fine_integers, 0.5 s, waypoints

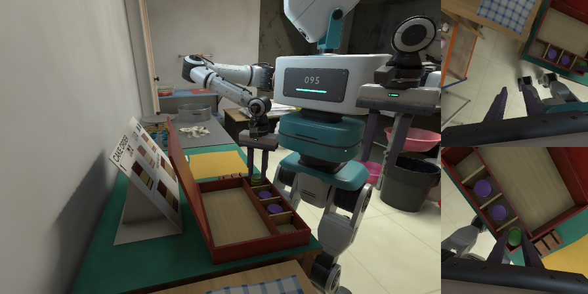R 275 -103 849, 0 0 -100, 31 -95 0, 37. L 270 240 1029, 0 0 -100, 0 -100 0, 40. Base. Camera 854 331 1260, -63 -68 -38, -73 69 -2
27495,-10273,84938,31024,4917,-12,3690,26985,24032,102858,31408,9,-30,3988,0,0,0

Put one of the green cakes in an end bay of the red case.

27433,-10213,82101,31034,4868,-5,5090,26889,24063,102871,31422,-7,4,3988,0,-1,3
